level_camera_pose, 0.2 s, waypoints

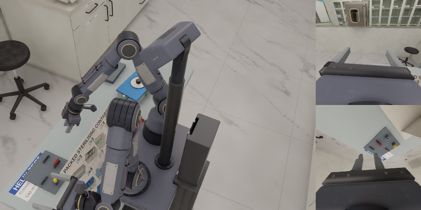R -355 1222 871, -37 92 -14, 37 0 -93, 32. L -313 1003 452, -96 7 26, 27 10 96, 110. Base. Camera 1421, 5 76 65, 100 -6 0
R411806468463592486537500407032 L422751363404507526527510596110 B500500500

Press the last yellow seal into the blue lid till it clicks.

R407811455468592476560500420032
